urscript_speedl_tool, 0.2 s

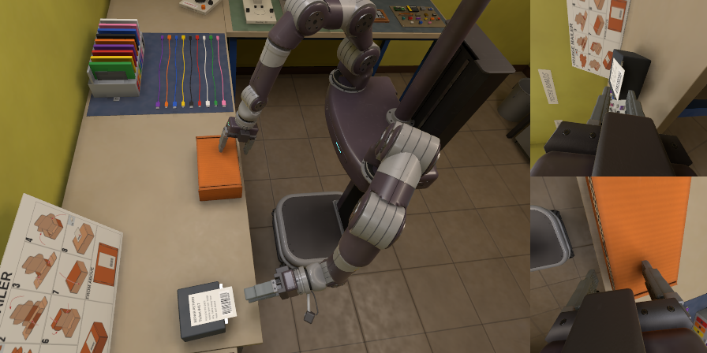R -26 875 697, -26 96 -12, -94 -28 -18, 81. L 45 858 202, -94 24 -22, 24 97 6, 30. Base. Camera 1709, 8 83 56, 100 -10 0

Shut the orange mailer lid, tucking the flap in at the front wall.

speedl(in_tool([-0.002, 0.004, 0.003, 0.00, 0.00, 0.00]), a=5) # right
rq_move(37) # right
speedl(in_tool([0.000, 0.000, 0.000, 0.00, 0.00, 0.00]), a=5) # left
rq_move(173) # left
set_base([0.000, 0.000, 0.00])
